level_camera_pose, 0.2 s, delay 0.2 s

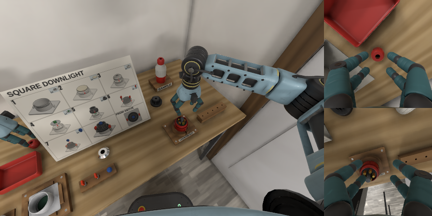R 100 451 344, 2 100 0, 96 -2 26, 58, tips 19 -38 131, 19 37 131, -19 34 131, -19 -34 131. L -548 499 226, 0 100 0, -97 0 23, 35, tips 18 26 131, 19 -26 131, -19 -26 131, -19 26 131. Base. Head -6 53. Camera 1323, 0 80 60, 100 0 0
R525613336502600500596498526058t500500500i500500500m500500500r500500500 L363625306500600500403500523035t500500500i500500500m500500500r500500500 B500500500 E500500

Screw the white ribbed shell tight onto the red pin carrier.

R531612365500600500594500533060t500499500i500501500m500504500r500496500 Li500501500
